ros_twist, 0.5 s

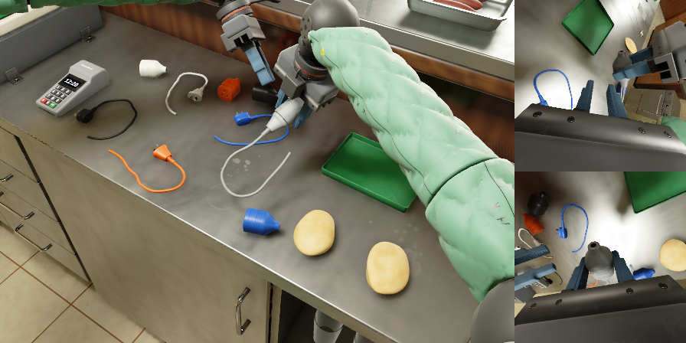R 923 -26 152, 4 29 -95, -24 -93 -30, 41. L 967 57 174, -21 -67 -71, -82 -27 51, 25. Camera 321 -343 698, 58 38 -72, 55 -84 0

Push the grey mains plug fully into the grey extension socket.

right_twist: {linear: {x: 0.023, y: 0.011, z: -0.106}, angular: {x: -0.10, y: 0.46, z: -0.29}}
right_gripper: {position: 0.032}
left_twist: {linear: {x: 0.045, y: 0.048, z: -0.090}, angular: {x: 0.63, y: -0.05, z: 0.32}}
left_gripper: {position: 0.025}
